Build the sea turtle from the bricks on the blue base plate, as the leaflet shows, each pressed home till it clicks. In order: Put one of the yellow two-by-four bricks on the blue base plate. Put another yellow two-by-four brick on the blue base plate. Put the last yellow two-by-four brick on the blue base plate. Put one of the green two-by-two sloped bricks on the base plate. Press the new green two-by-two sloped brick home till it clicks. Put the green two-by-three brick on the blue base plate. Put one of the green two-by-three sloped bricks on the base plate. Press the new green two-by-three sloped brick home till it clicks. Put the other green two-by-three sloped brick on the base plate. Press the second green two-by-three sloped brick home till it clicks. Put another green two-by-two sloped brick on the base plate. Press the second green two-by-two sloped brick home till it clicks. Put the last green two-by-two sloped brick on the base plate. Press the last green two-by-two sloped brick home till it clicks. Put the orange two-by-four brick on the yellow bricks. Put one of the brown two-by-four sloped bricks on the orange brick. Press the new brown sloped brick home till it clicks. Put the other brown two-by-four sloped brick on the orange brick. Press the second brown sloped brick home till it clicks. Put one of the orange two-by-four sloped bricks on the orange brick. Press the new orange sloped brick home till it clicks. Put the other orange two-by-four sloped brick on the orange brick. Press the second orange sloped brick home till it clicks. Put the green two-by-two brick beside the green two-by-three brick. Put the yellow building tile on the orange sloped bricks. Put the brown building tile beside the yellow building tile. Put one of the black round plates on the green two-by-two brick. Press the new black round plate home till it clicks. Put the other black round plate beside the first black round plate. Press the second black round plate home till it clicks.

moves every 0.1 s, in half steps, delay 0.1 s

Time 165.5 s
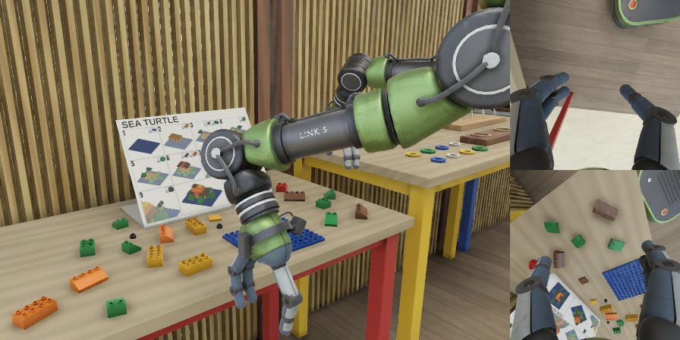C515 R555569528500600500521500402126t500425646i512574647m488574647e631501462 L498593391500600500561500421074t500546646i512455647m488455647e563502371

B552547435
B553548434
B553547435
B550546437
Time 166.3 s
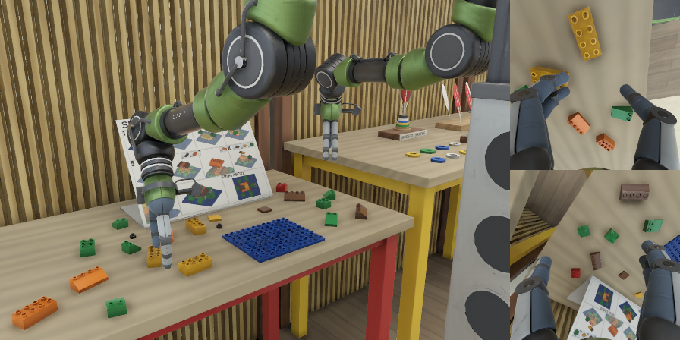C515 R552569552500600500485500401126t500425646i512574647m488574647e601501463 L451593442500600500530500404074t500546646i512455647m488455647e505503401

B525523469
B517517477
B510510487
hold
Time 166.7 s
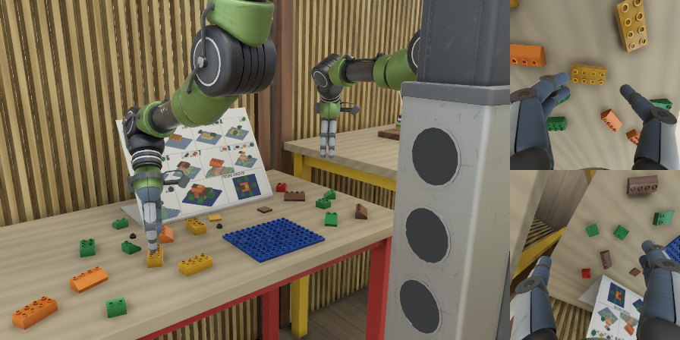C515 R553569557500600500477500403126t500425646i512574647m488574647e593501465 L443593457500600500521500402074t500546646i512455647m488455647e492503412

hold
hold
hold
hold
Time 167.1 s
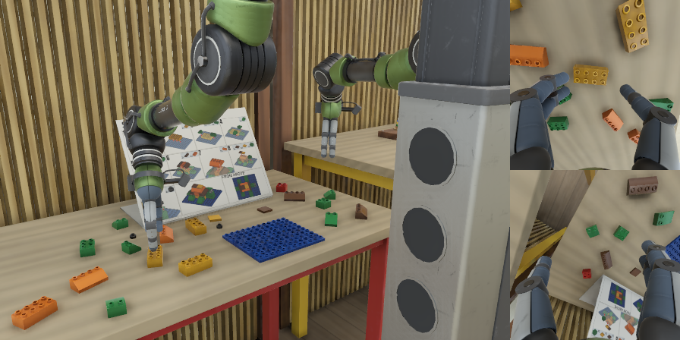C515 R554569557500600500477500403126t500425646i512574647m488574647e592501465 L444593457500600500521500402074t500546646i512455647m488455647e491503413

hold
L497516505
L498532510
L500544510
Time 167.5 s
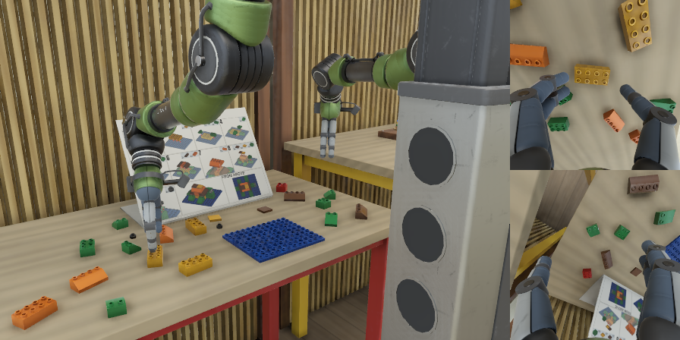C515 R553569558500600500477500403126t500425646i512574647m488574647e592501466 L443594458500600500521500402074t500546646i512455647m488455647e491502414

L500546508
L501538504
L500528502
L500516500
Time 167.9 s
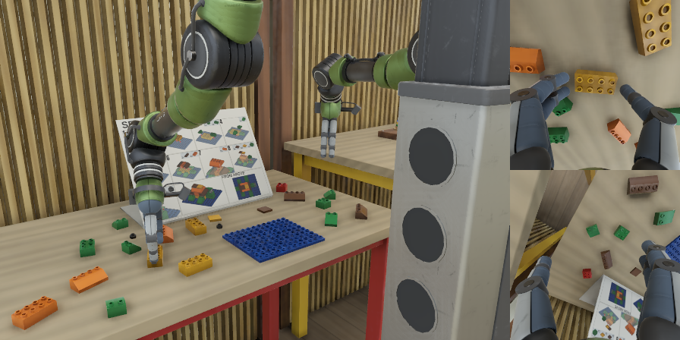C515 R553569558500600500477500403126t500425646i512574647m488574647e592501466 L443601459500600500521500402074t500546646i512455647m488455647e487501419

hold
L503500497500502500500
hold
hold
